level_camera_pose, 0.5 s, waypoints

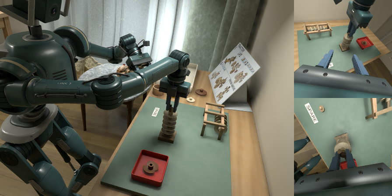R 137 505 773, 0 100 -1, 92 0 -38, 19. L 44 453 921, 53 59 -61, -75 -1 -66, 60. Base. Camera 1527, 4 51 86, 100 -7 0
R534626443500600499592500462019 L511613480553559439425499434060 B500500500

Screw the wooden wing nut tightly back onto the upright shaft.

R534626443500600499593500463060
